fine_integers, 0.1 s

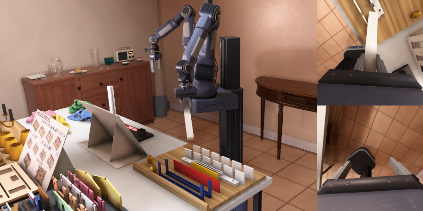R 269 -411 297, 0 0 -100, -52 -85 0, 110. L 226 418 220, 0 6 -100, 99 -12 -1, 30. Base. Camera 558 1956 737, -12 -95 -29, -99 14 -7
26882,-41137,29741,30216,-8566,17,11000,22588,41810,22013,-23137,-20539,-667,2955,0,0,0

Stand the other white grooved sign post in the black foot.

26884,-41115,29751,30224,-8577,28,11000,24969,39702,23377,-24968,-19563,832,0,0,-7,-6
